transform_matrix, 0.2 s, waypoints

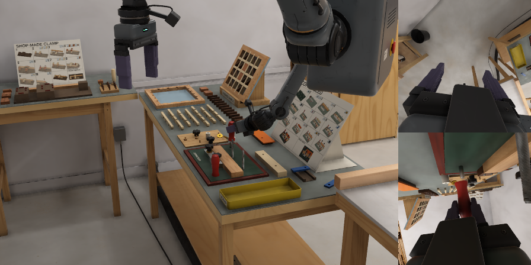R 572 -495 103, 81 -39 -44, 43 90 -1, 30. L 371 466 593, 0 0 -100, 0 -100 0, 94. Base. Camera -260 1364 883, 44 -82 -36, -89 -46 -2
right matrix: -0.395 0.431 0.811 0.572 0.183 0.902 -0.390 -0.495 -0.900 -0.006 -0.435 0.103; gripper: 0.030
left matrix: 1.000 0.000 0.000 0.371 0.000 -1.000 0.000 0.466 0.000 0.000 -1.000 0.593; gripper: 0.094
base: 0.000 0.000 0.000

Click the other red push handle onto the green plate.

right matrix: -0.398 0.405 0.823 0.573 0.172 0.914 -0.367 -0.490 -0.901 -0.004 -0.434 0.089; gripper: 0.000
left matrix: 1.000 0.001 0.000 0.371 0.001 -1.000 0.000 0.466 0.000 0.000 -1.000 0.593
